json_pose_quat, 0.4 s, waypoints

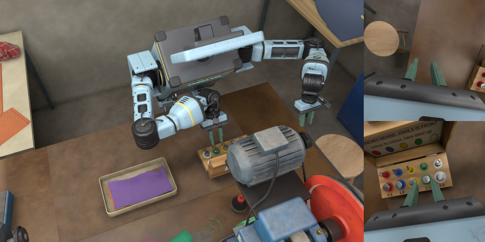R 434 -43 85, 47 0 -89, 0 -100 0, 31. L 511 361 113, 26 0 -96, 0 -100 0, 32. Base. Camera 1134 -468 1239, -58 22 -78, 37 93 -1
{"right": {"position": [0.434, -0.043, 0.085], "rotation": [0.002, -0.971, 0.002, -0.240], "gripper": 0.031}, "left": {"position": [0.511, 0.361, 0.113], "rotation": [0.001, 0.991, 0.002, 0.133], "gripper": 0.032}, "base": [0.000, 0.000, 0.000]}

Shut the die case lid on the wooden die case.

{"right": {"position": [0.431, -0.041, 0.100]}, "left": {"position": [0.511, 0.360, 0.113]}}
